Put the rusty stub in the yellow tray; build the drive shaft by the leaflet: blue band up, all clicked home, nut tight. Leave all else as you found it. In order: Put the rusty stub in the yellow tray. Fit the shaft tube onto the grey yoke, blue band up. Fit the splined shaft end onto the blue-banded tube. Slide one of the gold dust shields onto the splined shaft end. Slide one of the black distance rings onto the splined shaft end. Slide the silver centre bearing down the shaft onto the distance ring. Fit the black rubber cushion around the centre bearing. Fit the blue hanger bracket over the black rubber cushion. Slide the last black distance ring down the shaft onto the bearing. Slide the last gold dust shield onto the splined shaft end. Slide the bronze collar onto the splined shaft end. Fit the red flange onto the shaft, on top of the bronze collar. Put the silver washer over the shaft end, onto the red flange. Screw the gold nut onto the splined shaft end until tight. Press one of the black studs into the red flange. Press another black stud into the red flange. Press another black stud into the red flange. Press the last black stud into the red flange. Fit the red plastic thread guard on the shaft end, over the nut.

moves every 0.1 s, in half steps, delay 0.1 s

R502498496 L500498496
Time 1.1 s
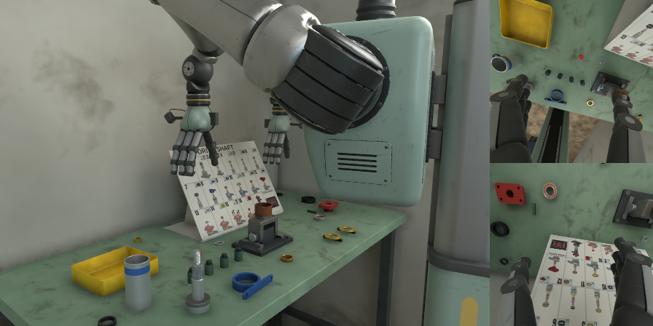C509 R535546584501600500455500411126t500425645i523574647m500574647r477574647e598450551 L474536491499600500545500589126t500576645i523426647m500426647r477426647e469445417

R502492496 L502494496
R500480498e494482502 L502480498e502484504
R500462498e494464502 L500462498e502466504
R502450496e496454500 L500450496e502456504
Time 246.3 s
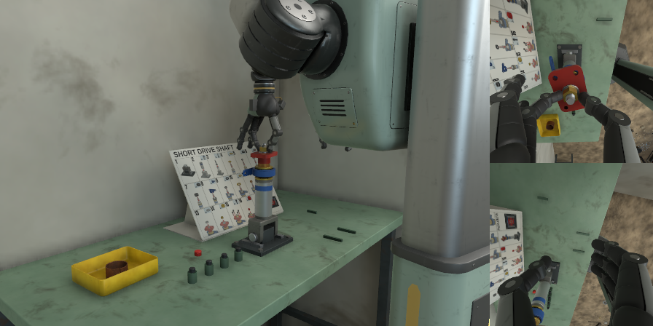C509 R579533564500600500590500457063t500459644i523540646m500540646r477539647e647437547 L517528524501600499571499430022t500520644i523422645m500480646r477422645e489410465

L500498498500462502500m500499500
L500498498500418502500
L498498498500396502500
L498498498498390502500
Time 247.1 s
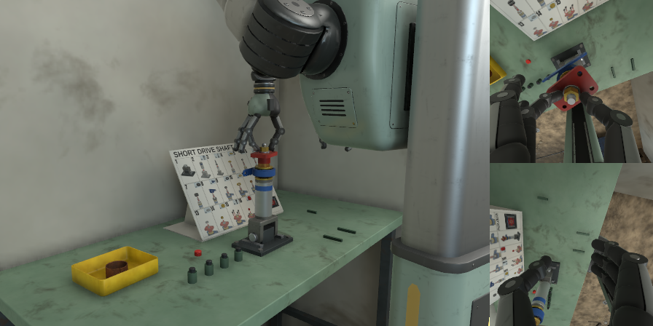C509 R579533564500600500590500457063t500459644i523540646m500540646r477539647e647437547 L517528524501600499590500543025t500522644i523422645m500479646r477422645e480417467

L498498496498390502500t500502500i500486492r500481488
L500498498500390504500i500488491m500499500r500485490
L500500498500390504500i500488491
L498500498498390502500r500495496
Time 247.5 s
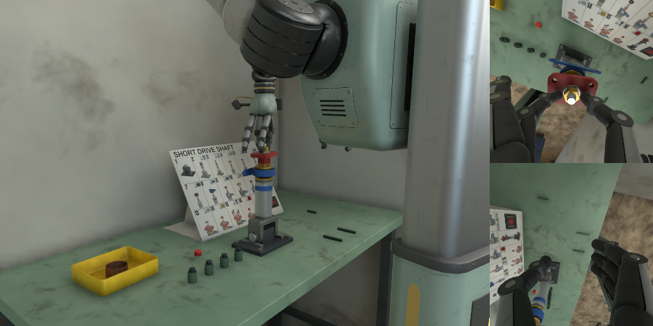C509 R579533564500600500590500457063t500459644i523540646m500540646r477539647e647437547 L517528524500600499528501596028t500524644i523406636m500478646r477401632e475422469

L498498498498390502500i500494495r500498498e485524507
L500498496500390502500
L500498496500392502500r500498498
L498500496498390502500i500499499r500496497e489524509
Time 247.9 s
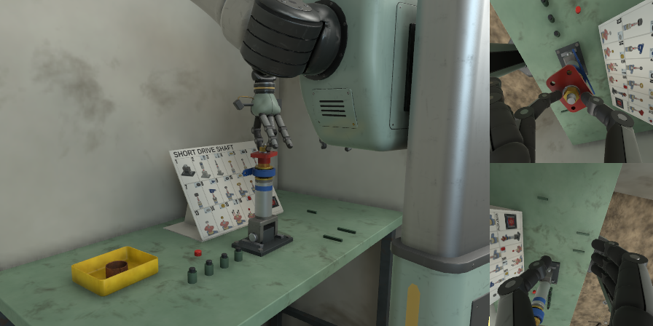C509 R579533564500600500590500457063t500459644i523540646m500540646r477539647e647437547 L517528524501600499448501585029t500524644i523398630m500478646r477400632e471428470

L498500498498390502500
L500498498500392502500r500497498
L500500496500388502500e500504502
L500498496498392502500
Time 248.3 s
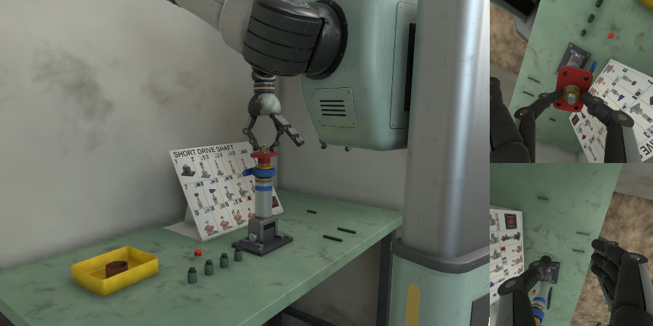C509 R579533564500600500590500457063t500459644i523540646m500540646r477539647e647437547 L517528524501600499402501519029t500524644i523398629m500478646r477397628e468433472

L500496496498392502500e502504504
L498500498500394502500e502498500
L498500498500426502500
L500498496500470500500
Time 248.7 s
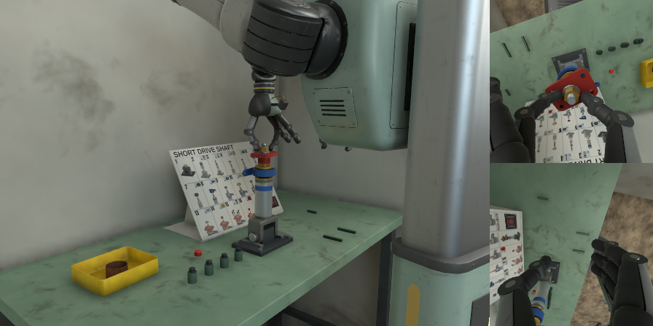C509 R579533564500600500590500457063t500459644i523540646m500540646r477539647e647437547 L517528524501600499419500441029t500524644i523398629m500478646r477398630e469433472

L500498496
hold
Lm500501500
L500498498502500502500m500502500
L500498498504500502500t500494499i500503503m500511497r500501501
